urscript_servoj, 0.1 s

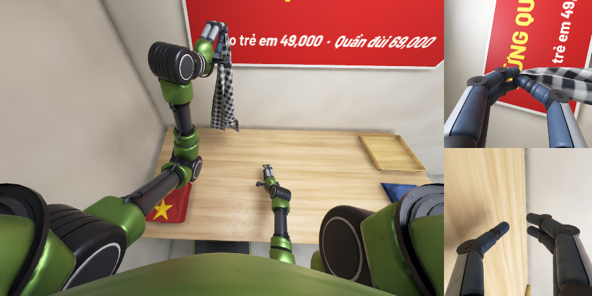R joints 15 -22 102 12 -48 -23, 488 -270 872, 95 4 -30, 30 1 96, 26, tips 0 -22 146, 12 21 147, -12 21 147. L joints -18 42 130 8 -108 -2, 640 0 1529, 87 -44 23, 21 -10 -97, 0, tips 0 4 141, 12 -6 143, -12 -6 143. Torso joints 727. Base. Head 0 57. Camera 103 -1 1719, 54 0 -84, 0 -100 0
servoj([0.2574, -0.3910, 1.7720, 0.2118, -0.8383, -0.3969]) # right
rq_move(201) # right
set_thumb([0.000, -0.022, 0.146]) # right
set_index([0.012, 0.021, 0.147]) # right
set_middle([-0.012, 0.021, 0.147]) # right
servoj([-0.3145, 0.7252, 2.2635, 0.1478, -1.8793, -0.0280]) # left
rq_move(255) # left
set_thumb([0.000, 0.004, 0.141]) # left
set_index([0.012, -0.006, 0.143]) # left
set_middle([-0.012, -0.006, 0.143]) # left
set_torso([0.727])
set_base([0.000, 0.000, 0.0000])
set_head([-0.0002, 1.0009])

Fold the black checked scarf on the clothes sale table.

set_index([0.012, 0.022, 0.146]) # right
set_thumb([0.000, -0.016, 0.129]) # left
set_index([0.012, 0.011, 0.135]) # left
set_middle([-0.012, 0.010, 0.135]) # left
set_base([0.000, 0.000, 0.0001])
